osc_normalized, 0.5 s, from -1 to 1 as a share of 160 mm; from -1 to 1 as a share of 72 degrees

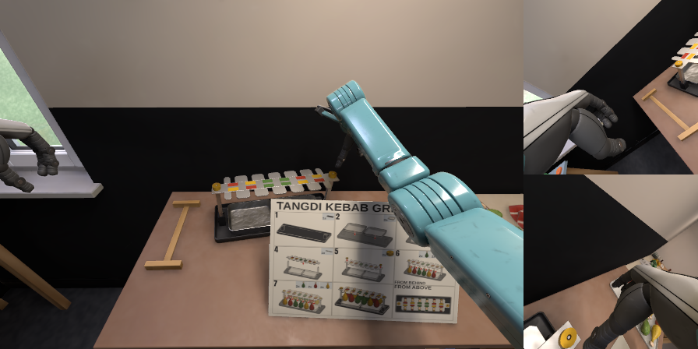R 662 -345 222, 0 0 -100, 29 -96 0, 71, tips 15 -12 123, 16 104 124, 6 43 74. L 494 368 337, 0 0 -100, -100 1 0, 32, tips 15 -23 124, 24 -70 125, 6 -70 125. Base. Head -6 36. Camera 152 -8 565, 80 -8 -59, -10 -99 0

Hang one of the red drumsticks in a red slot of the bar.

[0.000, 0.000, 0.000, 0.000, 0.000, 0.000, -0.48, 0.000, 0.000, 0.000, 0.000, 0.000, 0.000, 0.000, 0.000, 0.000, 0.000, 0.000, 0.000, 0.000, 0.000, 0.000, 0.33, 0.000, 0.000, 0.000, 0.000, 0.000, 0.000, 0.000, 0.000, 0.000, -0.176, -0.899, 0.084, 0.000, 0.000]
